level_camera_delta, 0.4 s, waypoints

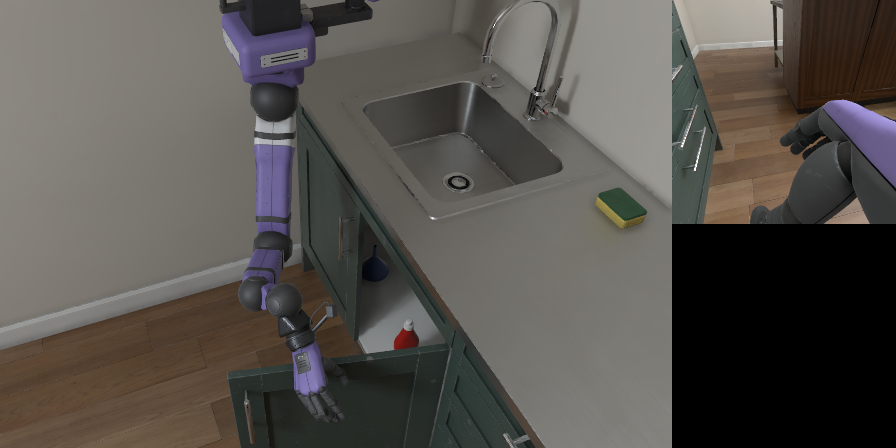R 21 1185 736, 60 79 -10, -13 -2 -99, 68, tips 16 7 122, 21 90 123, 4 90 123, -13 91 120, -28 91 103. Base. Camera 1886, 1 68 73, 100 -1 0

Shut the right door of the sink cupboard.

R480502581499508498502t498498500i500500500m500501500r500500500l500500500
